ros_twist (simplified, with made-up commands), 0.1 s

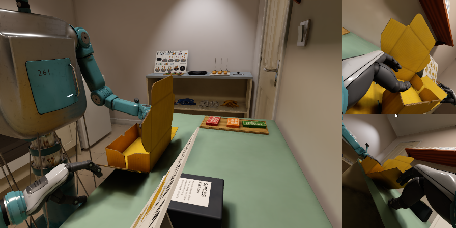R 453 -263 830, 41 67 -62, 31 54 79, 56, tips 15 11 124, 21 82 126, 4 82 125. L 486 67 863, 0 -99 -11, -99 1 -14, 48, tips 20 -18 124, 21 -81 125, 6 -80 125. Base. Camera 788 -606 1162, -28 90 -32, 96 29 -3

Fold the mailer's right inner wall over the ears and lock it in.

right_twist: {linear: {x: 0.001, y: 0.007, z: 0.002}, angular: {x: 0.03, y: -0.04, z: 0.01}}
right_gripper: {position: 0.057}
right_thumb: {thumb_x: 0.000, thumb_y: 0.000, thumb_z: 0.000}
right_index: {index_x: 0.000, index_y: 0.000, index_z: 0.000}
right_middle: {middle_x: 0.000, middle_y: 0.000, middle_z: 0.000}
left_twist: {linear: {x: 0.000, y: 0.000, z: 0.000}, angular: {x: 0.00, y: 0.00, z: 0.00}}
left_gripper: {position: 0.052}
left_thumb: {thumb_x: 0.000, thumb_y: 0.000, thumb_z: 0.000}
left_index: {index_x: 0.000, index_y: 0.000, index_z: 0.000}
left_middle: {middle_x: 0.000, middle_y: 0.000, middle_z: 0.000}
cmd_vel: {linear: {x: 0.000, y: 0.000}, angular: {z: 0.00}}
